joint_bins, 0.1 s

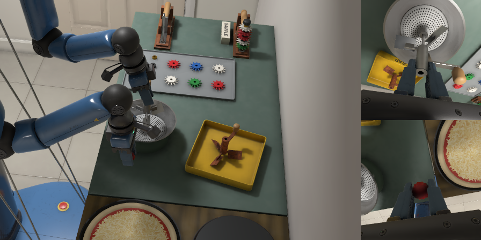R joints -16 1 118 0 -112 -163, 431 -114 153, 11 3 -99, -1 -100 -3, 27. L joints -23 0 122 -10 -107 31, 443 102 175, 28 6 -96, -20 98 0, 22. Torso joints 804. Base. Camera 622 -952 1217, -5 69 -73, 99 14 6

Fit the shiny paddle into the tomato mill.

128 128 128 128 128 128 59 127 126 129 127 130 129 0 128 128 128 128
